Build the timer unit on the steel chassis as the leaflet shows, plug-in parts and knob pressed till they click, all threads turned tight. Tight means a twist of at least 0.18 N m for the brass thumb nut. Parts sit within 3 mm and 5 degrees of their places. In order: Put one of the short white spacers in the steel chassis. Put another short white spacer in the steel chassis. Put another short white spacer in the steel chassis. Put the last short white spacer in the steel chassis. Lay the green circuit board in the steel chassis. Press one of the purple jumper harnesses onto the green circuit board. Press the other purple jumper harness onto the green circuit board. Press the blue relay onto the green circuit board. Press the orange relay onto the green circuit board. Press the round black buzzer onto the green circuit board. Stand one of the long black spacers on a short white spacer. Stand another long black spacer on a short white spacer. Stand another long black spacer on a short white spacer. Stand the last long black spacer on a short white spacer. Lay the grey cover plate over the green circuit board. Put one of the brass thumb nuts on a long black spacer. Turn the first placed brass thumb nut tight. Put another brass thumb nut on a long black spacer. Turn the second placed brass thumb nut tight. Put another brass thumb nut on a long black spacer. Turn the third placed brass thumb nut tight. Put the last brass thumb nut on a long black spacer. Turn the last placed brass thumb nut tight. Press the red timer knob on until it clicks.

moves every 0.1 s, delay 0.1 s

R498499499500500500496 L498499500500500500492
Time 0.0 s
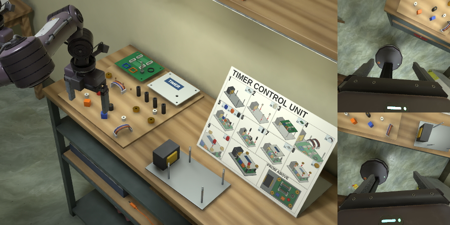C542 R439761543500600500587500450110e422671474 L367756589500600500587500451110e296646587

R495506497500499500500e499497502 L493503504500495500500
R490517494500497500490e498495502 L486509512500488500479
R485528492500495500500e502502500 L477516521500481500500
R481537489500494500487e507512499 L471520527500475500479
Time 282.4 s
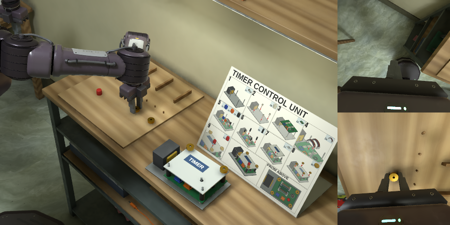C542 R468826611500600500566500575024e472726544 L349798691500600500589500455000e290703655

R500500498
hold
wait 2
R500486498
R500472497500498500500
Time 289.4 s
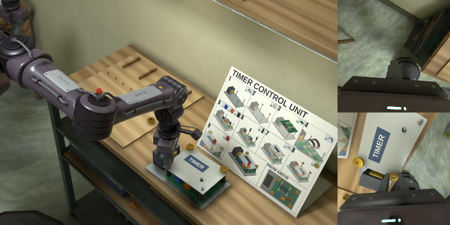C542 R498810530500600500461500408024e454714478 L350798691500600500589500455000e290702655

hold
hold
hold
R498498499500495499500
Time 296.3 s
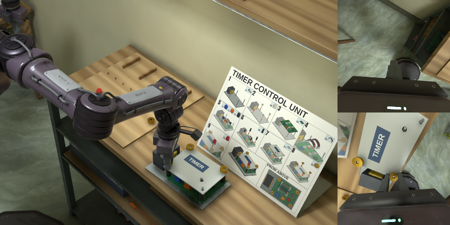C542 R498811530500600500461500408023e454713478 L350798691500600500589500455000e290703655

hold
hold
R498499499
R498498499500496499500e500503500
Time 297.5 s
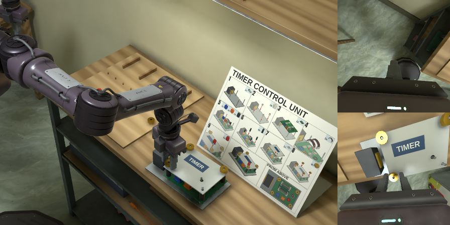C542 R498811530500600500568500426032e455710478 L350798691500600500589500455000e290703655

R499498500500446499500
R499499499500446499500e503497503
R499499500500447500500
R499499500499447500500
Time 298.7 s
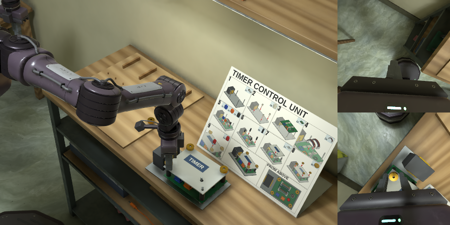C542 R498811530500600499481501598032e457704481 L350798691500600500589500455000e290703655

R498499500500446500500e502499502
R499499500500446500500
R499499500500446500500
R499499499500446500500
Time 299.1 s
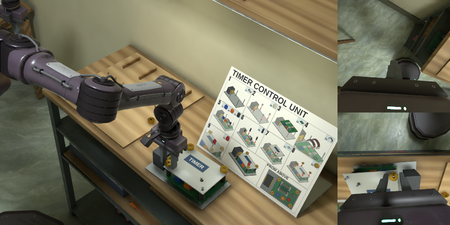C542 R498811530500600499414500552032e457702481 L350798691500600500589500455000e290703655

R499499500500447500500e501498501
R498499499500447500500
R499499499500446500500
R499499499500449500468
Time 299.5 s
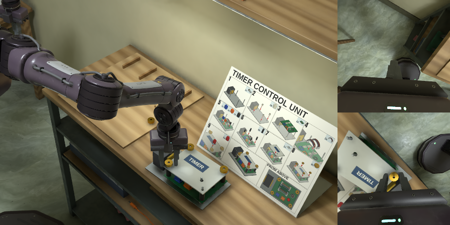C542 R498810530500600500404500472032e457701482 L350798691500600500589500455000e290703655

R499499500500466500500e502501502
R499499500500485500500
R499499500500495500500
hold
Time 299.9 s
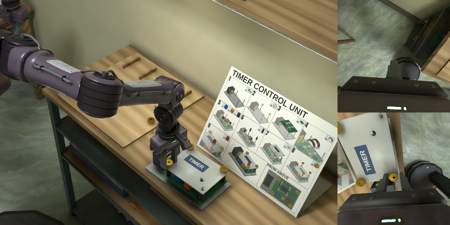C542 R498811530500600500424500435032e458701482 L350798691500600500589500455000e290703655

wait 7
R499498501
hold
hold
R499498501500523500500
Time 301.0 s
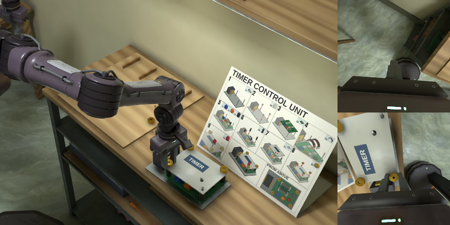C542 R498811530500600500424500435024e458701482 L350798691500600500589500455000e290703655

R499499501500546500500
R499499501500554500500e501506500
R499498501500555499500
R499498501500555499500
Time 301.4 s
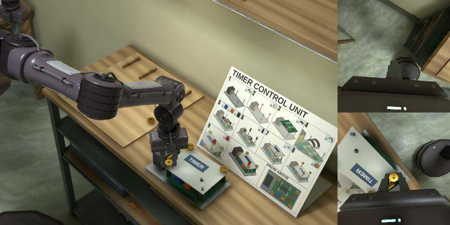C542 R498811530500600499400500494024e457702482 L350798691500600500589500455000e290703655

R499499501501555499500
R499499501501555499500e500506500
R499499501500555499500
R500499501500555499500
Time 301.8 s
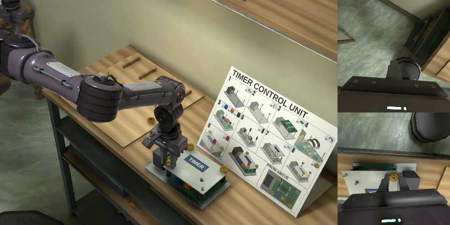C542 R498811530500600500437500577024e457703481 L350799691500600500589500455000e290703655

R500498501500555499500e500506499
R500498501500555499500
R500498501500555499500
R500499500500555499500
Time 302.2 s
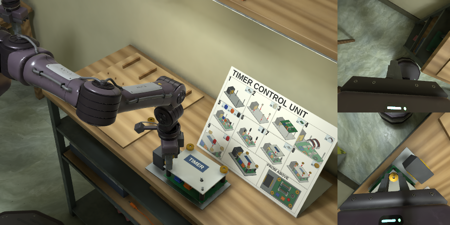C542 R498811530500600500515500599024e456705480 L350798691500600500589500455000e290703655

R500499500500555499500e500507499
R500498500500556499500
R500498500500556500500
R500498500500555500500
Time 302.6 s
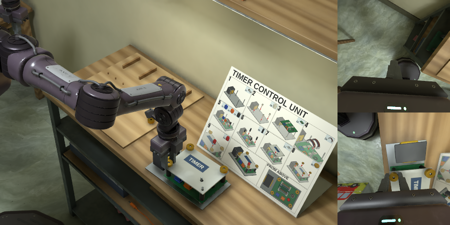C542 R498811530500600500577500563024e456707479 L350798691500600500589500455000e290703655

R500498500500555500500e501506501
R499498500500555500500
R499498500500555500500
R499498500500555500500e500506501
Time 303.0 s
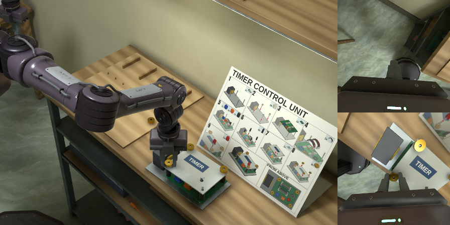C542 R498811530500600500597500474024e455709479 L350798691500600500589500455000e290703655

R499498500500555500500
R499498500500555500500
R499498500500554500500e499507500
R499498500500554500500
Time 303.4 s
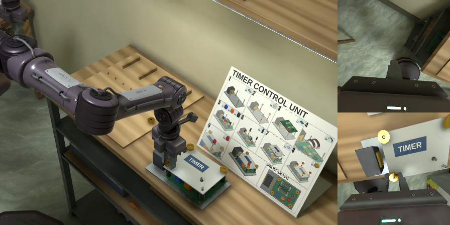C542 R498811530500600500554500416024e455710478 L350798691500600500589500455000e290703655

R499498500500555500500
R499498500500555500500
R499498500500550499510e500505500
R499498500500531499507
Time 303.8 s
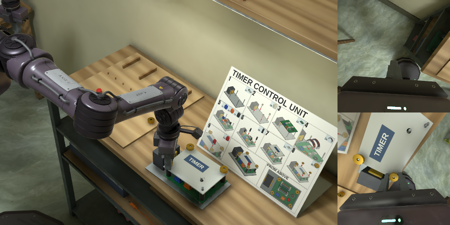C542 R498811530500600500475500403024e454713478 L350798691500600500589500455000e290703655

hold
hold
R499498501500500500500
hold
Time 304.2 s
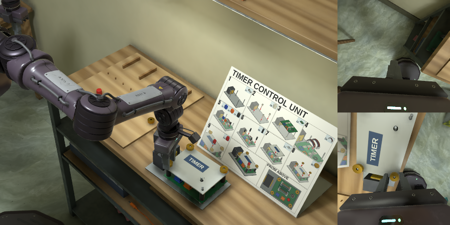C542 R498810530500600500457500410031e454714478 L350798691500600500589500455000e290703655

R498500499500496500500
R498500498500477500500
R498499498500456500500e502497502
R499499500500447500500
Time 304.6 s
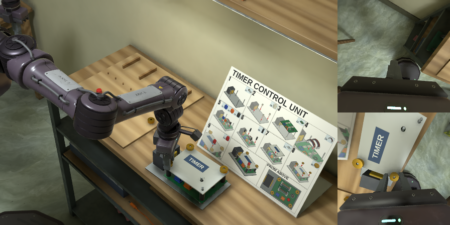C542 R498811530500600500481500402031e454713478 L350798691500600500589500455000e290703655

R499499500500446500500
R499499500500446500500e504496504
R499499500500446500500 Le504496500
R499499499500447500500
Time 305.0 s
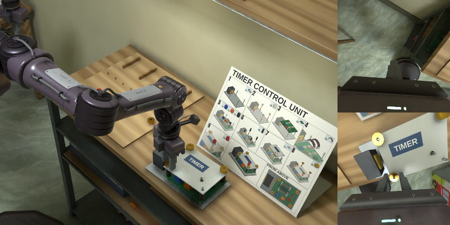C542 R498811530500600500568500426031e455711478 L350799691500600500589500455000e290703655

R499499499500446500500
R499499500500446499500
R498498500500446499500e503497503
R498498499500446500500
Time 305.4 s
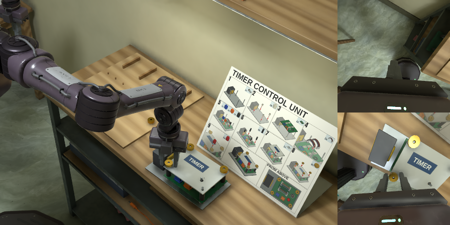C542 R498811530500600500599500490031e455708479 L350798691500600500589500455000e290702655

R499499499500446500500e503498503
R499500499499446500500
R499499500500447500500
R499499500500447500500
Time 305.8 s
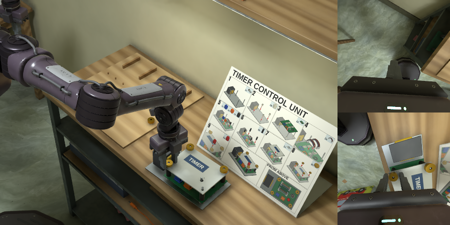C542 R498811530500600500568500574031e456706480 L350798691500600500589500455000e290702655

R499499500500446499500e502499502
R498499499500446500500
R499499499500446500500
R499499499500446500500
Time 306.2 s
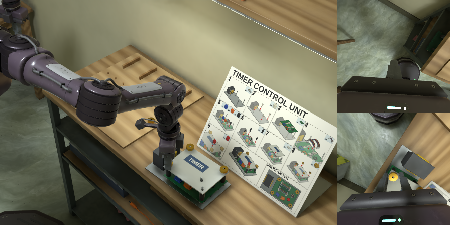C542 R498811530500600500491500600031e457705480 L350798691500600500589500455000e290702655

R499499500500446500500e502498502
R499499500500446500500
R499499500500446500500
R498499499500446500500
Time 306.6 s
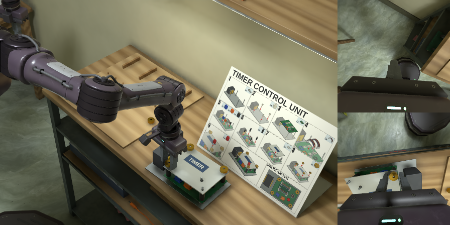C542 R498811530500600500420500560031e457703481 L350798691500600500589500455000e290702655

R498499499500447500500e501499501
R499499500500446500500
R499499500500446500500
R499499499500446500500
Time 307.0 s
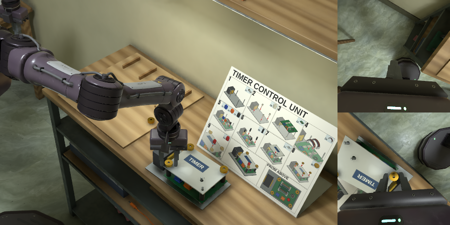C542 R498811530500600499402500482031e458701482 L350798691500600500589500455000e290702655

R499499500500449500468e501498501
R499499500500467500500
R499499499500485500500
hold
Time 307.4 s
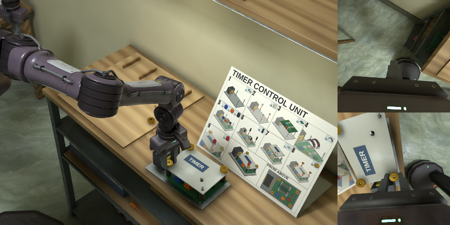C542 R498811530500600500424500435024e458701482 L350798691500600500589500455000e290702655

R499498500500499500500
hold
hold
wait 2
R499499500500522500500
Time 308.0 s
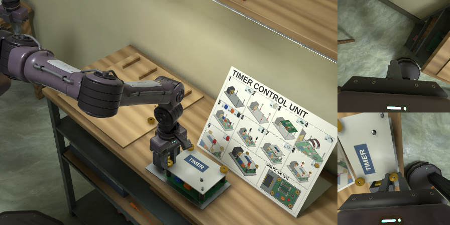C542 R498811530500600500425500434023e458700482 L350798691500600500589500455000e290702655

R499499500500545500500
R499499500500552500500e501506500
R499499500500552499500
R499499500500552499500
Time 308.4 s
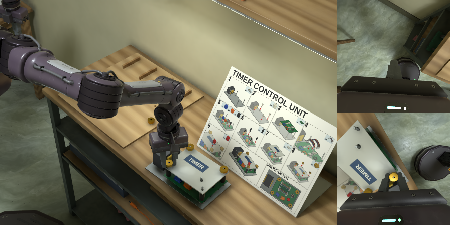C542 R498811530500600499402500482023e458702482 L350798691500600500589500455000e290702655

R499499500500552499500
R499499500500552499500e499506498
R499499500500552499500
R499499500500552499500
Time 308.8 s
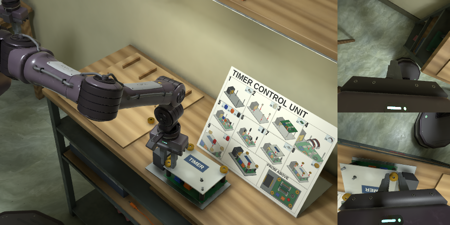C542 R498811530500600500425500566023e457704481 L350799691500600500589500455000e290702655

R499499500500552499500
R499499500500552499500e500506499
R499499500500552499500
R499498500500552500500
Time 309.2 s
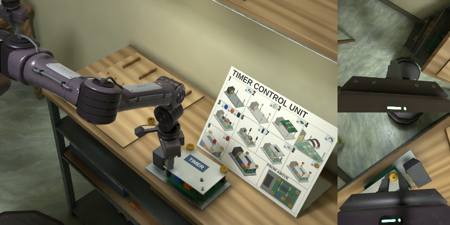C542 R498811530500600500486500599023e457705480 L350798691500600500589500455000e290702655

R499498500500552500500
R499498500500552500500e501506501
R499498501500552500500
R499498501500552499500
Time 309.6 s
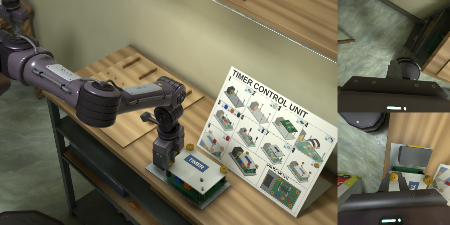C542 R498811530500600500569500573023e456707479 L350799691500600500589500455000e290702655

R499499501500553499500e501504500
R499498501501553500500
R499498501501552500500
R499498501501552499500e499507500
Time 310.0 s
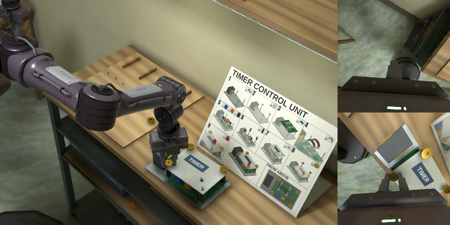C542 R498811530500600499600500501023e456708479 L350798691500600500589500455000e290702655

R499498501501552499500
R499499501501552499500
R499499501500548499500
R499498501500530500500e500506501
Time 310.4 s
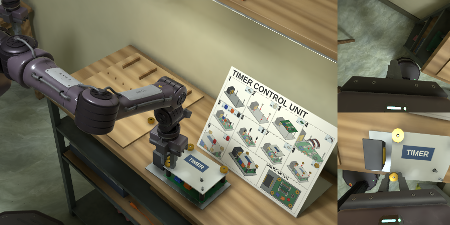C542 R498811530500600500577500436023e455710478 L350798691500600500589500455000e290702655

R499498501500510500500
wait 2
R499498501500500500510
R499498501500500500509
hold
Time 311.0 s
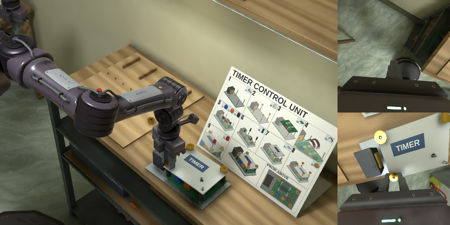C542 R498811530500600500557500418023e455712478 L350798691500600500589500455000e291702655

hold
hold
R499499499
R499500498500496500500
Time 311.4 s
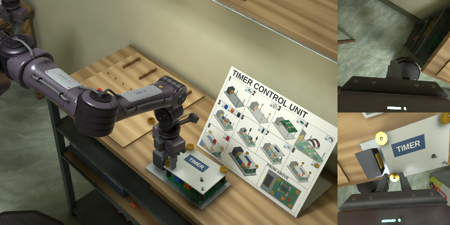C542 R498811530500600500557500418032e455712478 L350799691500600500589500455000e290702655

R499500498500478500500
R499499499500459500500
R498499500500451500500
R498499500500450499500
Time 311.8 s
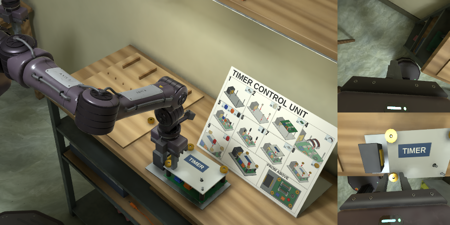C542 R498811530500600500586500449032e456709479 L350798691500600500589500455000e290702655

R499499499500450499500e502497502
R499499499500450500500
R499498499500450500500
R499499499500450500500e503498503
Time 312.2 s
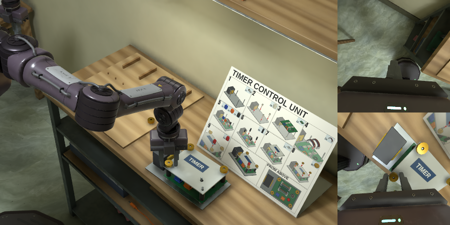C542 R498811530500600500599500514032e456708479 L350799691500600500589500455000e290702655

R499499500500450500500
R499499500500450500500
R498499500500450500500e503498504
R499499500500450499500
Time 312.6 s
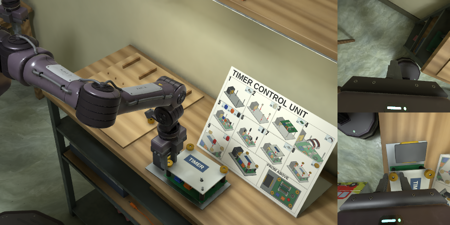C542 R498811530500600500561500579032e456706480 L350798691500600500589500455000e290702655

R499499499500450499500
R499499499500450500500e502498502
R498499500500450500500
R499499500500453500468
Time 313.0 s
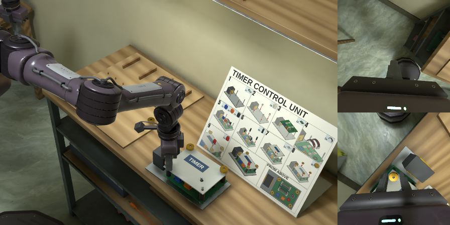C542 R498811530500600500480500598032e457704480 L350798691500600500589500455000e290702655

R499499499500469500500
R499499499500486500500
R499499500500495500500
R499499500500502500500
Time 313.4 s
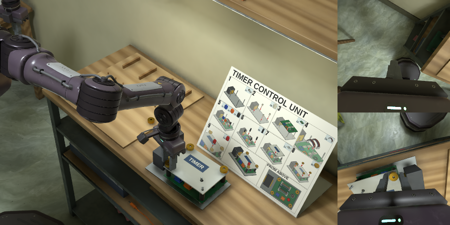C542 R498811530500600500443500582024e457703481 L350798691500600500589500455000e290702655

R499499500500523500500
R499499500500544500500e501506500
R498499500500553500500
R498499500500555500500
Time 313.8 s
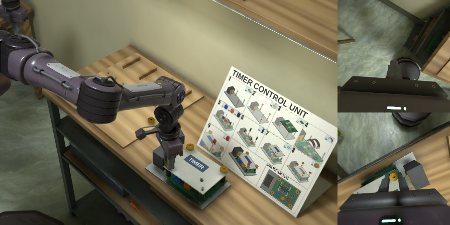C542 R498811530500600500484500599023e457705480 L350798691500600500589500455000e291702655

R498499500500554500500e500506499
R498499500500554500500
R498499501500555500500
R499499501500555500500
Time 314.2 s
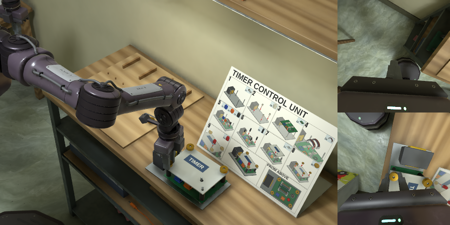C542 R498811530500600500563500578023e456706480 L350798691500600500589500455000e291702655

R499499501500554499500e501506500
R499499501500554499500
R499499501501554500500
R499499501501555500500e501506501
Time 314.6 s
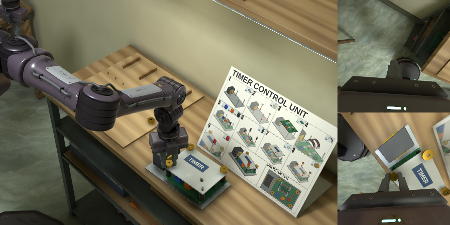C542 R498811529500600499600500505023e456708479 L350798691500600500589500455000e291702655

R499499501501555499500
R500499501501554499500
R500499501500554499500e499507500
R500499501500551500500
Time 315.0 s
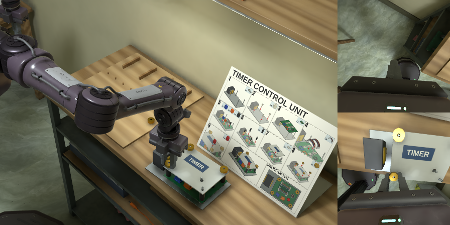C542 R498811530500600500571500430023e455711478 L350798691500600500589500455000e291702655

R500499501501533500500
hold
R500499501500504499500
hold
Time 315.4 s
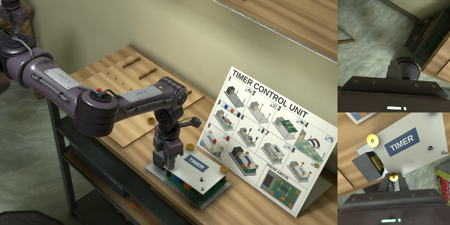C542 R498811530500600500541500409023e455712478 L350798691500600500589500455000e291702655

hold
R500499501500502499510
R500499501500501499509
hold
hold
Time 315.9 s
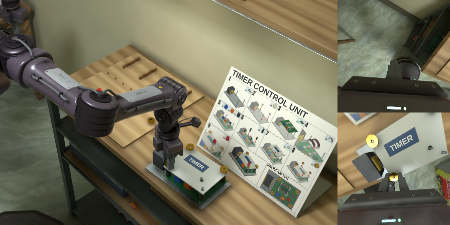C542 R498811530500600499540500408024e455712478 L350798691500600500589500455000e291702655

R498497499
R498485500500498500500
R497475506500492500500
R492480523500477500500
